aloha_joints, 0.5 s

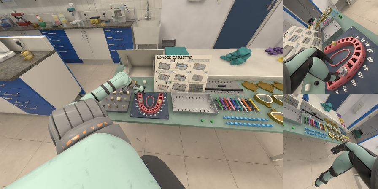R joints 35 -12 18 131 59 -164 56, 439 -224 1041, 0 0 -100, 100 0 0, 81, tips 13 -10 103, 18 89 104, 3 90 105. L joints -11 52 17 99 97 -76 -17, 358 485 870, 0 0 -100, -88 47 0, 19, tips 13 -18 104, 13 -62 105, 5 -36 62. Torso joints 302. Base. Head 52 45. Camera 77 66 1430, 39 55 -74, 78 -62 -5
[-0.193, 0.905, 0.303, 1.725, 1.698, -1.329, -0.303, 0.23, 0.013, -0.018, 0.104, 0.013, -0.062, 0.105, 0.005, -0.036, 0.062, 0.618, -0.216, 0.316, 2.278, 1.024, -2.858, 0.981, 1.00, 0.013, -0.010, 0.103, 0.018, 0.089, 0.104, 0.003, 0.090, 0.105, 0.302, 0.000, 0.000, 0.000, 0.899, 0.784]

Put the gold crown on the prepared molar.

[-0.145, 0.959, 0.312, 1.717, 1.549, -1.288, 0.018, 0.39, 0.013, -0.008, 0.104, 0.013, -0.069, 0.105, 0.005, -0.036, 0.062, 0.620, -0.217, 0.317, 2.278, 1.024, -2.859, 0.981, 1.00, 0.013, -0.010, 0.103, 0.018, 0.089, 0.104, 0.003, 0.090, 0.105, 0.301, 0.000, 0.000, 0.000, 0.898, 0.784]
